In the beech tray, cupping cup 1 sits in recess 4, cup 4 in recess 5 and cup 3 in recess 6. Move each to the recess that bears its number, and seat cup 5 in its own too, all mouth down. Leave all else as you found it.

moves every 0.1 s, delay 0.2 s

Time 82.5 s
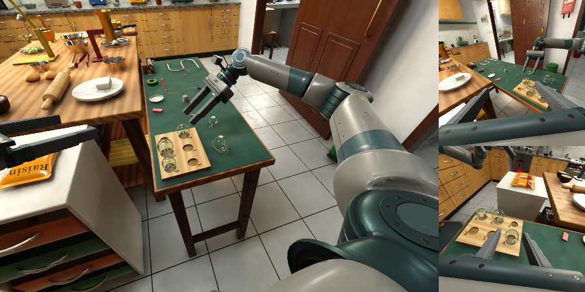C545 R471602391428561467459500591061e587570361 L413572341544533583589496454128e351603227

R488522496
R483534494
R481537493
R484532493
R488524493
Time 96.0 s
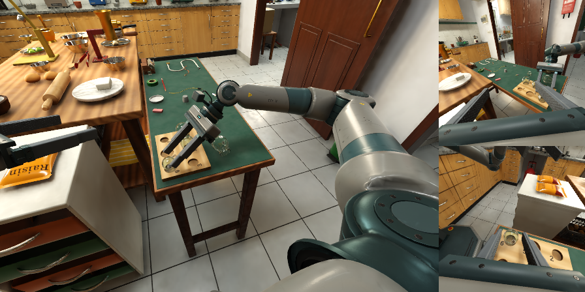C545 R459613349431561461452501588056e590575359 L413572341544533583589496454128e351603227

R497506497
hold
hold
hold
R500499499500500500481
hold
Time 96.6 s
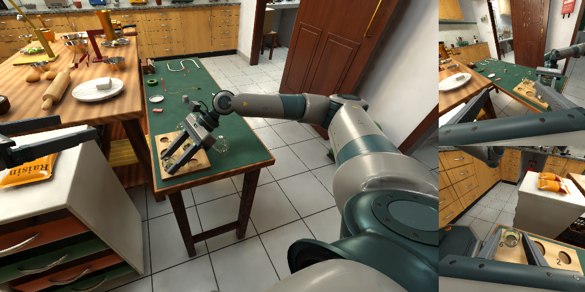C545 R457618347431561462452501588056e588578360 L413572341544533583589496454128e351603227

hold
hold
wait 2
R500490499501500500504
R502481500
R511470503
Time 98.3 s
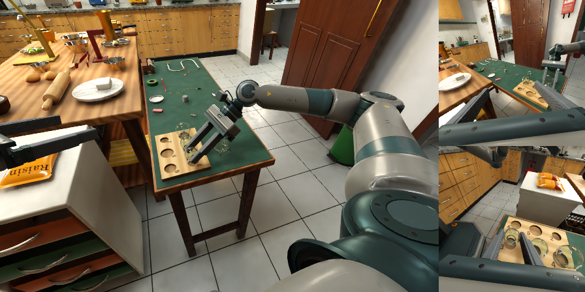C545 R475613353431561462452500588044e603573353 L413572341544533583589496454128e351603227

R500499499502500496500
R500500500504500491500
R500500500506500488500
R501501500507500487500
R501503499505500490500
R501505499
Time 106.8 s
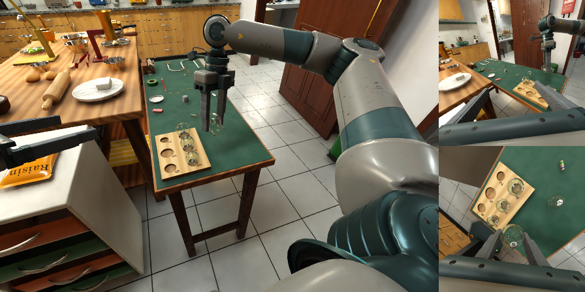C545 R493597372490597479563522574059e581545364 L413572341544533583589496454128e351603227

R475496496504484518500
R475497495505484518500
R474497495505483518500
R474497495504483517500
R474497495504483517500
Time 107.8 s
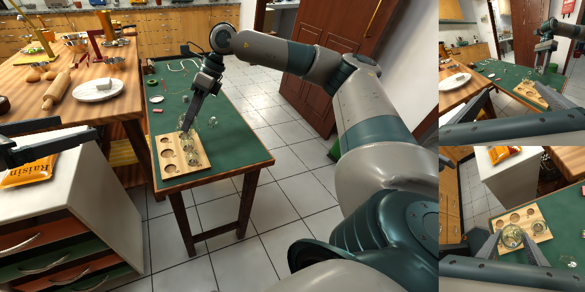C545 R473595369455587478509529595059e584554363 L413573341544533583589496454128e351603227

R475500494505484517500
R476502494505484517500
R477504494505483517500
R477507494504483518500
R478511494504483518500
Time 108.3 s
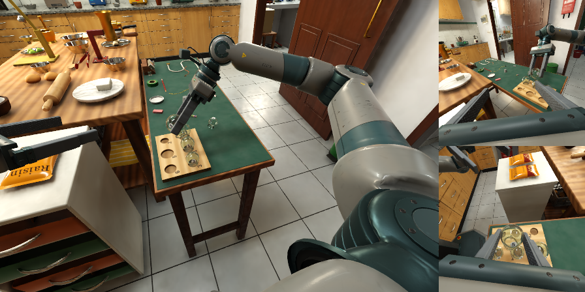C545 R463596368441576471481522596059e582561364 L413573341544533583589496454128e351603227

R479516494504484517500
R482524494504485517500
R485531494504486515500
R490534496503489512500
R494532497502492508500
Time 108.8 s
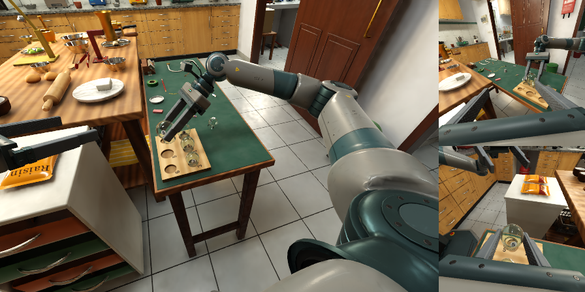C545 R454601366433563460455508589059e578572364 L413573341544533583589496454128e351603227

R497522498501496505500e498515498
R499512498
hold
hold
hold
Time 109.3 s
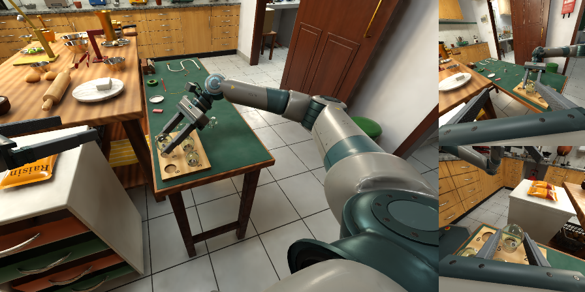C545 R451612365430556455445500584059e577581363 L413572341544533583589496454128e351603227

hold
R501501498501500500500
R501504498502499500500
R501507498
R500509499
R500509499
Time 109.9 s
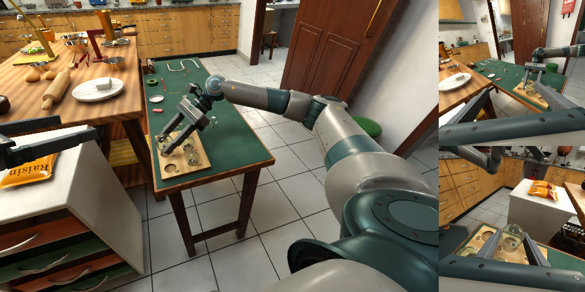C545 R451613364431556455445499583059e577580363 L413572341544533583589496454128e351603227

R500507499
R500504499
hold
hold
R500500499500500500512
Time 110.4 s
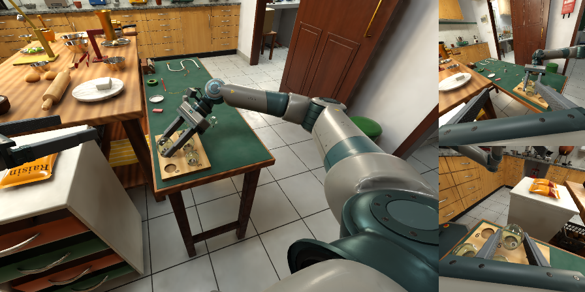C545 R451616364431556455445498583059e577582363 L413572341544533583589496454128e351603227

hold
hold
hold
R501497500
R505489502
R511479506
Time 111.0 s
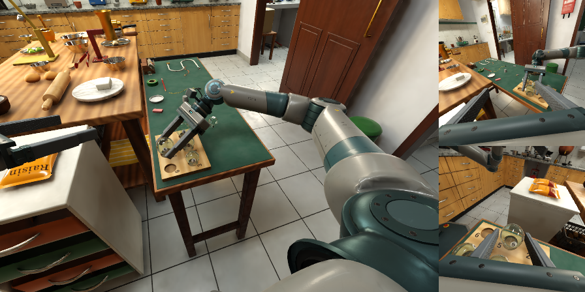C545 R451616364431556455444498583071e577582363 L413572341544533583589496454128e351603227

R517466509
R523458509500500499507
R530455499
R535458487500500500508
R539465472
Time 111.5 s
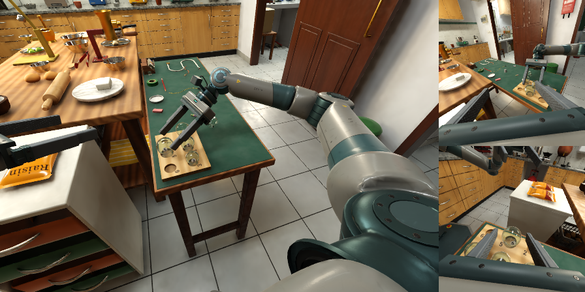C545 R457606367431556455445499583078e580578363 L413572341544533583589496454128e351603227

R539471464500500500504
R534477464e537485485
R528483469
R517489480
R509495489
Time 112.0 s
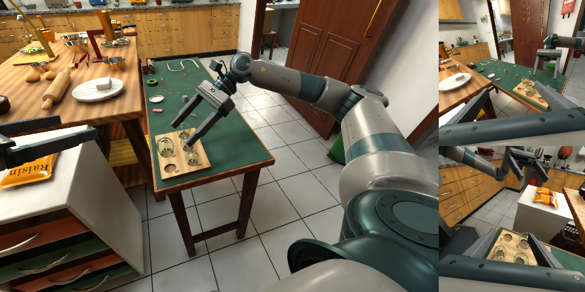C545 R471593356431557456445498584090e595571358 L413572341544533583589496454128e351603227

hold
hold
hold
hold
hold
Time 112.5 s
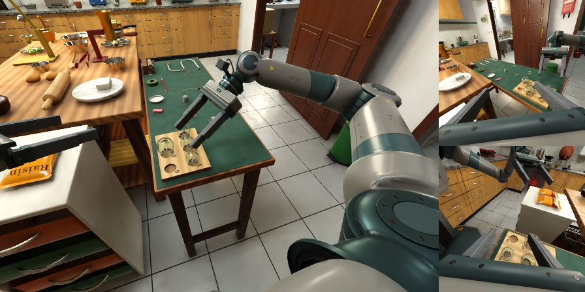C545 R474592353431557455445499583090e600569355 L413572341544533583589496454128e351603227

hold
hold
hold
hold
hold
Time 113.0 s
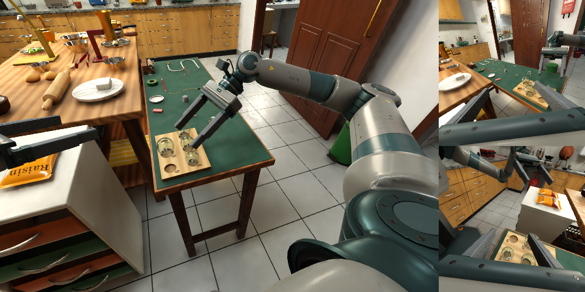C545 R474592353431557455445499583090e600569355 L413572341544533583589496454128e351603227

done
